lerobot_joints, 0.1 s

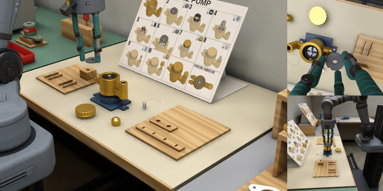R joints -62 50 15 96 -26 82 -65, 465 194 132, 1 -4 -100, -82 58 -3, 43. Torso joints 631. Camera -300 -847 633, 61 65 -44, 73 -69 -1
{"j1.pos": -61.7, "j2.pos": 50.0, "j3.pos": 14.5, "j4.pos": 96.4, "j5.pos": -26.1, "j6.pos": 82.0, "j7.pos": -65.5, "grip.pos": 33, "t1.pos": 631.2}

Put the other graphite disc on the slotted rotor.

{"j1.pos": -58.1, "j2.pos": 50.0, "j3.pos": 12.8, "j4.pos": 98.3, "j5.pos": -25.4, "j6.pos": 82.0, "j7.pos": -76.9, "grip.pos": 29, "t1.pos": 631.2}
